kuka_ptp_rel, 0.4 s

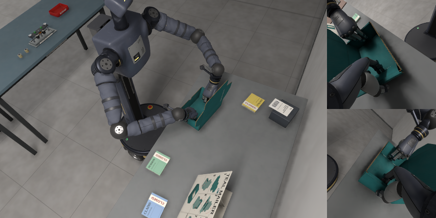R joints 48 40 -67 97 79 -55 -37, 481 -90 38, 2 0 -100, 16 99 0, 3, tips 15 32 124, 22 50 124, 6 49 123, -10 44 55, -22 42 50. L joints 54 30 -66 82 76 -78 -55, 520 125 39, 4 28 -96, 14 95 28, 41, tips 15 -20 125, 24 -75 125, 6 -77 125, -10 -40 66, -22 -39 60. Torso joints 748. Base. Camera 837 -761 1255, -36 45 -82, 86 51 -10

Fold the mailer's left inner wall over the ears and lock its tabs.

R: PTP_REL {A1 -0.01, A2 0.01, A3 0.01, A4 -0.02, A5 0.04, A6 0.01, A7 -0.05}
R: GRIP(0.0)
L: PTP_REL {A1 -0.08, A2 -0.19, A3 -0.62, A4 -0.46, A5 -1.12, A6 0.01, A7 0.12}
L: GRIP(26.0)
L: SET_thumb({thumb_x 0.1, thumb_y -5.1, thumb_z -0.9})
L: SET_index({index_x 0.0, index_y 3.7, index_z -0.5})
L: SET_middle({middle_x 0.0, middle_y 3.5, middle_z -1.2})
L: SET_ring({ring_x 0.5, ring_y -0.4, ring_z -2.6})
L: SET_little({little_x 0.8, little_y 0.0, little_z -1.5})
